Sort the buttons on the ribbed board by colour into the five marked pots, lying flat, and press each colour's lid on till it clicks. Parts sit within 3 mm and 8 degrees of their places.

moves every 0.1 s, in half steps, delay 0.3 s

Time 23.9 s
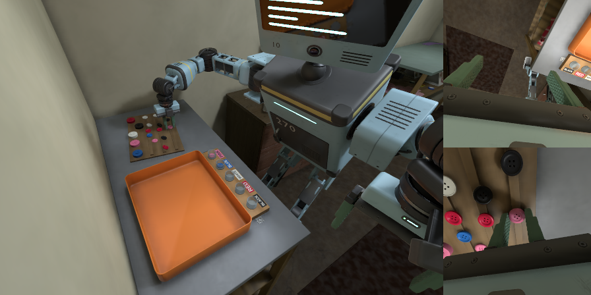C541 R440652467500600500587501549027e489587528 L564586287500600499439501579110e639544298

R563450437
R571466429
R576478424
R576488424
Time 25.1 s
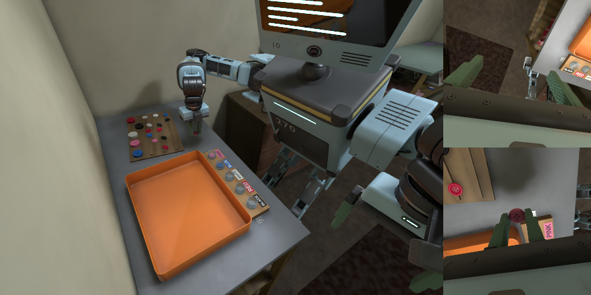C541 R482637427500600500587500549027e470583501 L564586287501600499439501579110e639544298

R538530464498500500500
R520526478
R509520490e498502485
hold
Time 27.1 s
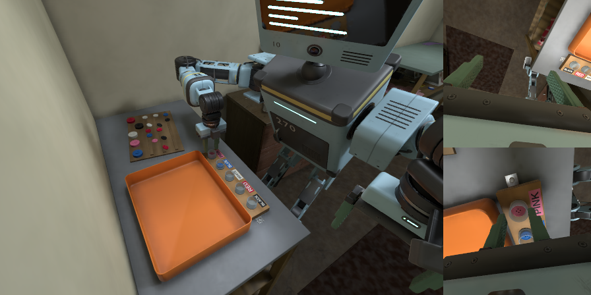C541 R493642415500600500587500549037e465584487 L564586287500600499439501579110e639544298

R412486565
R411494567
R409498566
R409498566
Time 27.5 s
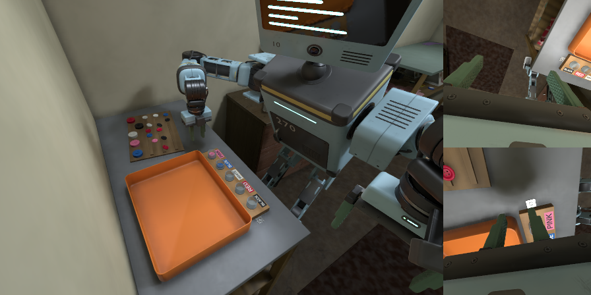C541 R476636427500600499587500549037e472584505 L564586287500600499439501579110e639544298

R411502567502500500500
R409504566
R410508564
R412514563
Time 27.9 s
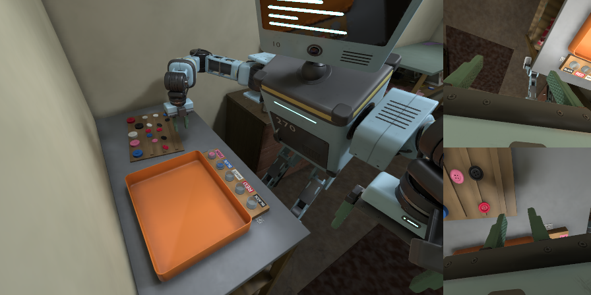C541 R454636443500600500587500549037e478585516 L564586287500600499439501579110e639544298

R419524560
R427530554
R445538540e498500500
R463542526e497500497
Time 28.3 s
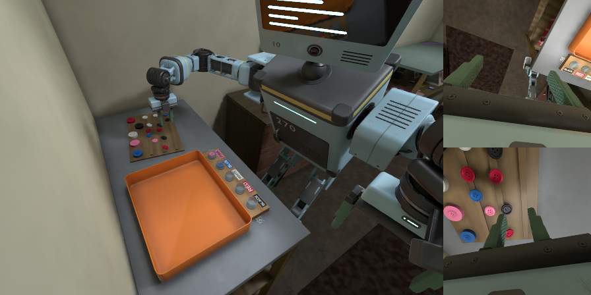C541 R437639455500600500587500549037e481586519 L564586287500600499439501579110e639544298

R481534512
R493524504
hold
R500504500
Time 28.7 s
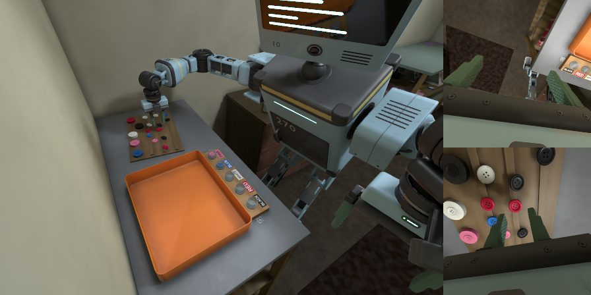C541 R428647461500600500587500549037e481587519 L564587287501600499439501579110e639544298

hold
hold
R500514498
R500526498
R500530498
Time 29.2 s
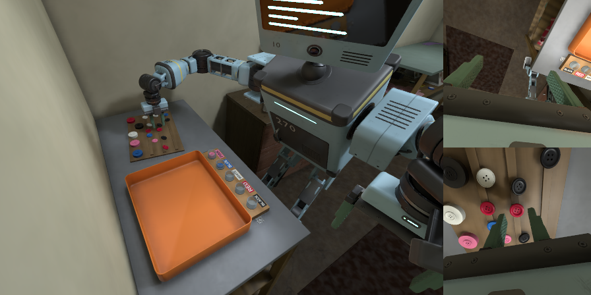C541 R428649462500600500587500549037e480587519 L564586287500600499439501579110e639544298

R500524500
hold
R500504500
hold
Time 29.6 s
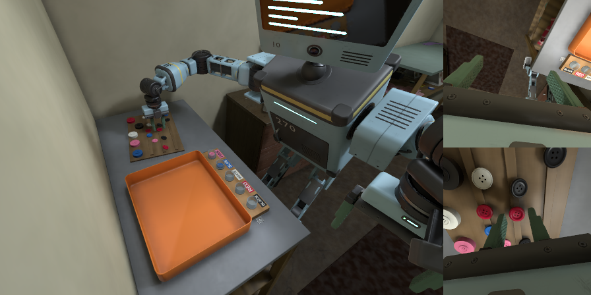C541 R428655461500600500587500549037e480588518 L564586287500600499439501579110e639544298

R500500500500500500485
hold
hold
hold
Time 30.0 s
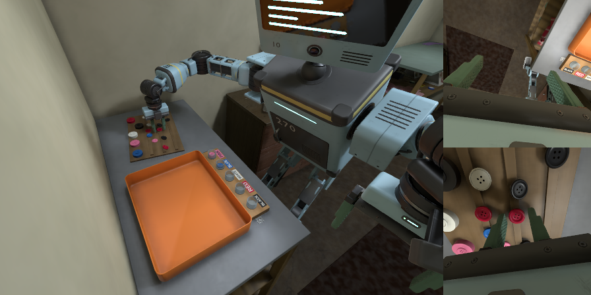C541 R428655461500600500587500549027e480588518 L564586287500600499439501579110e639544298

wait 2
R500486498
R505470495
R518448484
R533434467
R550436447
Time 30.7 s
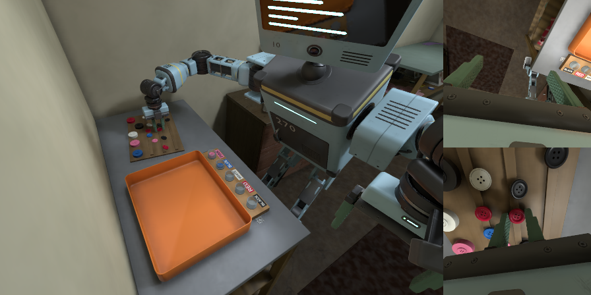C541 R428652461500600500587501549027e480588518 L564586287500600499439501579110e639544298

R566452434
R576468426e482488479
R579480423e480488472
R580488419e476492465
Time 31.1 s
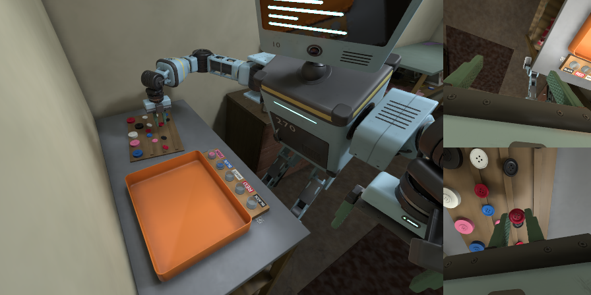C541 R437640453499600500587501549027e479586517 L564586287500600499439501579110e639544298

R580494419e472496456
R580498419e469494449
R580500419e468494438
R580500419e467496432
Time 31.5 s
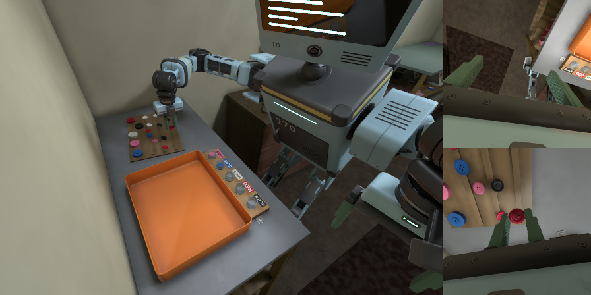C541 R454636436499600500587500549027e474584509 L564586287500600499439501579110e639544298

R580500419498500500500e470492422
R582500419e472492415
R580500419e476490405
R582502419
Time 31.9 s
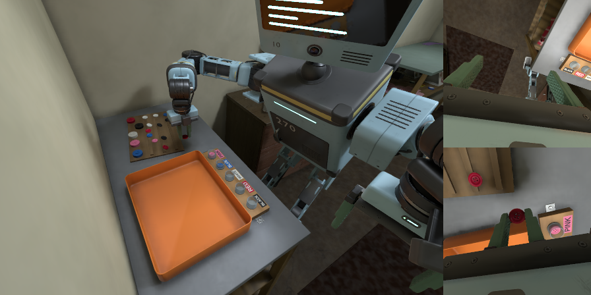C541 R471636419500600500587500549027e467583494 L564586287501600499439501579110e639544298

R580498419
R579502421
R580500419e504492386
R582504419e512492384
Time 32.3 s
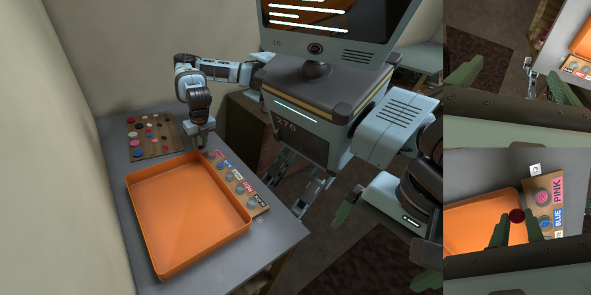C541 R491636399500600500587500549027e463581471 L564586287501600499439501579110e640543297

R579506421e519498389
R577506422e529504392
R571514429e532504405
R560520443
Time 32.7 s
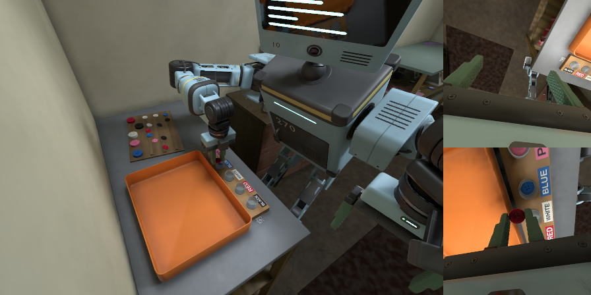C541 R507637384500600501587500549027e465580446 L564586287500600499439501579110e639544298

R544524457
R525522475
R511518488
R503510497
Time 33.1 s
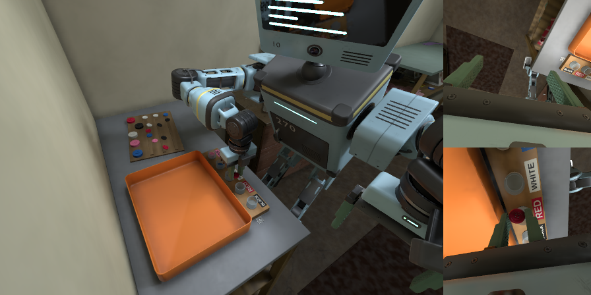C541 R522641369500600500587500549027e472582429 L564586287501600499439501579110e639544298

hold
hold
hold
R500508498
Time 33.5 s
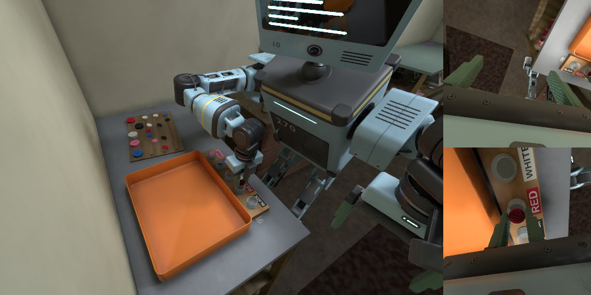C541 R523643368500600500587500549027e473583427 L564586287501600499439501579110e639544298

R500514498
R500516498
R500512500500500500510
R500506500
R498502500
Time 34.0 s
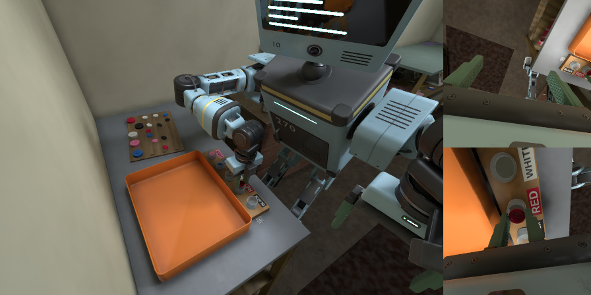C541 R524645368500600500587500549027e473585427 L564586287500600499439501579110e639544298

hold
hold
hold
hold
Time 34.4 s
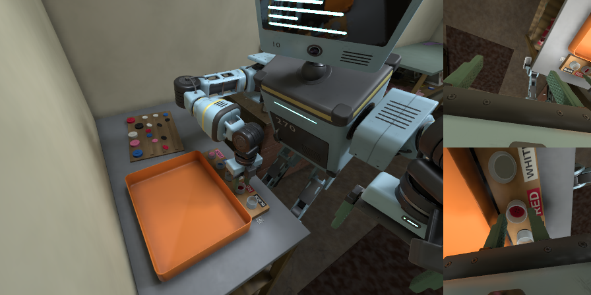C541 R523646368500600500587500549037e473585427 L564586287500600499439501579110e639544298

R498488501500494502500
R492476508501486504500
R474468522503476505500
R454464538502468507500
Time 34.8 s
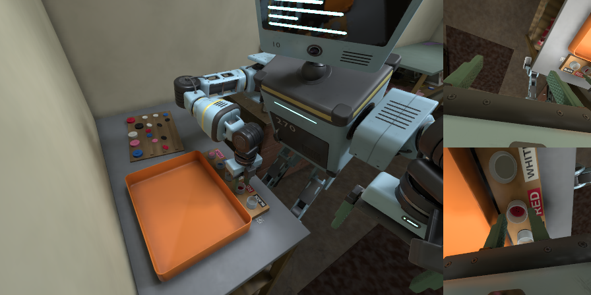C541 R523645368500600500586500550037e473585427 L564586287500600499439501579110e639544298

R432468551502466507500
R421478561502466507500
R418486566504466507500
R418490566504466509500e477490593
